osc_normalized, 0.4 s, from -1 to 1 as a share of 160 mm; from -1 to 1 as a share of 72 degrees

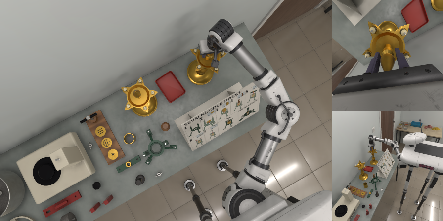R 801 -222 1071, 1 -1 -100, 34 94 -1, 41. Base. Camera 590 113 2056, 9 -5 -99, -50 -87 0

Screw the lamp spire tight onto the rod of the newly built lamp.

[0.000, 0.000, -0.002, 0.003, -0.001, 0.052, 0.24, 0.000, 0.000, 0.000]
